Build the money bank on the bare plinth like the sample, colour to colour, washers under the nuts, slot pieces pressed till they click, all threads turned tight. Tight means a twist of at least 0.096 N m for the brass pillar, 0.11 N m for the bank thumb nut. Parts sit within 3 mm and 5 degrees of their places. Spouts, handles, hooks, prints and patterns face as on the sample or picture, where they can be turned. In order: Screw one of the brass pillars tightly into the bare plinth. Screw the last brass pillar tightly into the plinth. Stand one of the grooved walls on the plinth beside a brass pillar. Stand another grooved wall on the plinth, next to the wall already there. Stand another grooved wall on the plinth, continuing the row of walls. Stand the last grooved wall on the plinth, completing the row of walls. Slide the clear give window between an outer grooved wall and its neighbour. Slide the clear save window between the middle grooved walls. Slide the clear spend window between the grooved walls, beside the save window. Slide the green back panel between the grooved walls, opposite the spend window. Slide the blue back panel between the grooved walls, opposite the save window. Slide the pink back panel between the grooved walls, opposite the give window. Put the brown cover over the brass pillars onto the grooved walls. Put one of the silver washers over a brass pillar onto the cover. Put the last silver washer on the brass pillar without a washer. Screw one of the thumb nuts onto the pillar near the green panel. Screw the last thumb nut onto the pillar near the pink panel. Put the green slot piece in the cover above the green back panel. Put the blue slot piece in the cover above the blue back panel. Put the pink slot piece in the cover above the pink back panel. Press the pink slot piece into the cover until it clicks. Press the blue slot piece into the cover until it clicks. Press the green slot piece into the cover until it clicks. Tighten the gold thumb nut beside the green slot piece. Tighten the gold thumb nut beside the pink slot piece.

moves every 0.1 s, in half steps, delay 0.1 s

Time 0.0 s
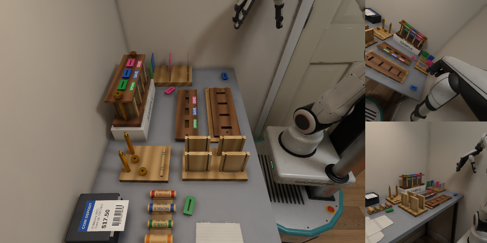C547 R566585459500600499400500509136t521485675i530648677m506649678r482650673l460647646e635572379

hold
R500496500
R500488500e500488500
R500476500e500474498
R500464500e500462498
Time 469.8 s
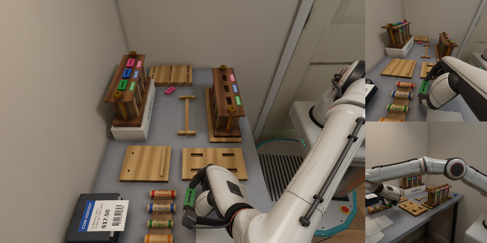C547 R497636307452587513522497598027t521534676i522601678m509564589r486559580l469559573e595567343

R531436576500494500500i501486497r499502499
R537452585500494498500
R538464593500494498500
R538470597500494498500
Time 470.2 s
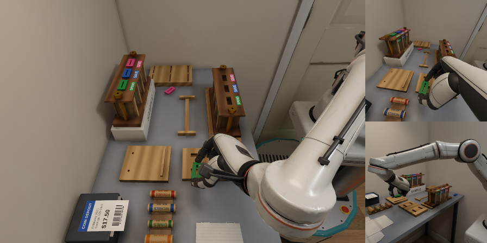C547 R503624324452587510516498599028t521534676i521601678m509564589r485561579l469559572e606546359

R540472597502494498500
R540474599502496500500
R540474597502496498500
R538474597502496498500
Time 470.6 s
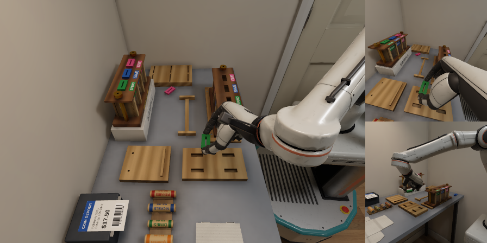C547 R511618345451587507511499599028t521534676i521601678m509564589r485561579l469559572e619533375

R536474595502496498500
R538474597502496498500
R538472599502494498500
R538474597502494498500
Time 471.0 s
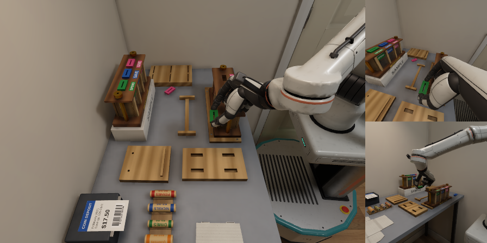C547 R519612369452587504505498600028t521534676i521601678m509564589r485561579l469559572e634527390

R536486593502496500500
R533500586502496500500
R524516562
R512526533502500498500
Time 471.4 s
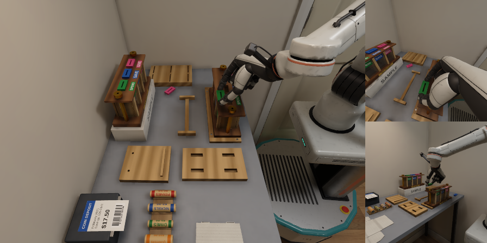C547 R526611385451587502501499600028t521534676i521601678m509564589r485561579l469559572e648526399

R503520510
hold
R502500502500500500500
hold
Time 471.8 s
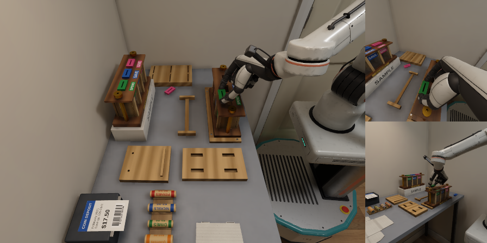C547 R526615387452588502501498600028t521534676i521601678m509564589r485561579l469559572e648526399

R500498502
hold
hold
hold
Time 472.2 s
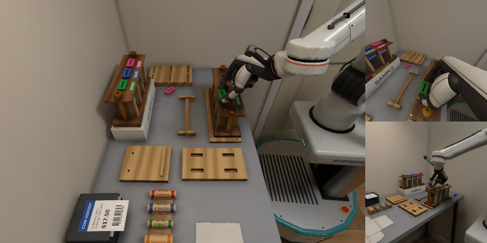C547 R526615387452588502501498600028t521534676i521601678m509564589r485561579l469559572e648526399

hold
hold
R500500500
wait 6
R502510502
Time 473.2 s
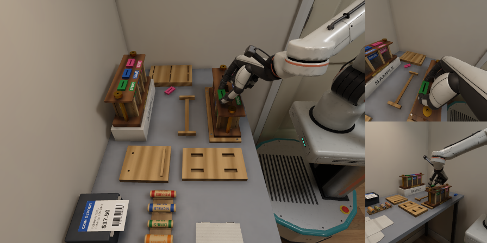C547 R526615387452588502501498600028t521534676i521601678m509564589r485561579l469559572e648526399

R500520500
R500520500
R500512500
hold
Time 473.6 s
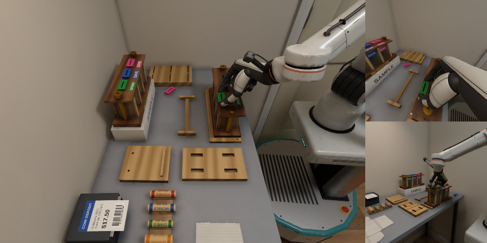C547 R526619387452588502501498600028t521534676i521601678m509564589r485561579l469559572e646526398

R502500502
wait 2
Rt501510498i502489498
R500498502t500503500i500496500
Rt500499500i500501500
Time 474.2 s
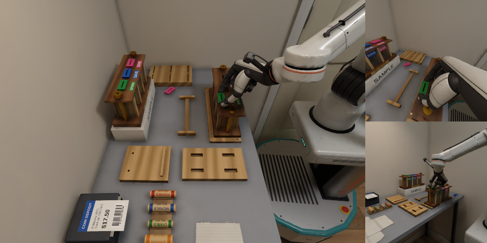C547 R526619387452588502501498600029t521533676i521602678m509564589r485561579l469559572e646526398

Rt500499500i500501500
Rt500499500i500502500
Rt500498500i500502500
Rt500493500i500506500m500499503r500499502l500499502
Rt500491500i500507500m500499508
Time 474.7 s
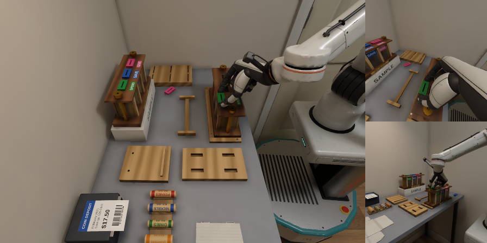C547 R526619387452588502501498600037t521527676i521607678m509564591r486560581l468559573e646526398

Ri500505500m500499508r500497508l501497507
R502496500m500500509r500498505l501499504
R502484500m500499507r501496506l501498507
R502472502m500499507r500497505l501499506
